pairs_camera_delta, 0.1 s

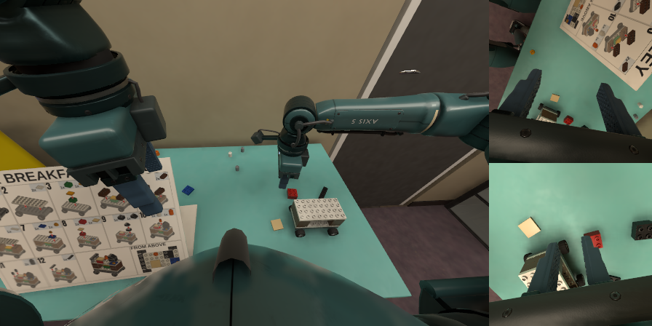R 112 50 479, 1 70 71, 13 -71 70, 27. L -130 28 230, 0 69 72, -34 -68 65, 68. Base. Head -3 46. Camera 501, 0 -70 -72

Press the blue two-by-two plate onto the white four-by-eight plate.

R: position x=-10 y=+2 z=+12 rotation rx=+0.3 ry=+0.7 rz=+0.8 | L: position x=+1 y=+11 z=-11 rotation rx=-0.4 ry=+0.0 rz=+0.0 | base forward=+0 left=+0 turn_left=+0.0
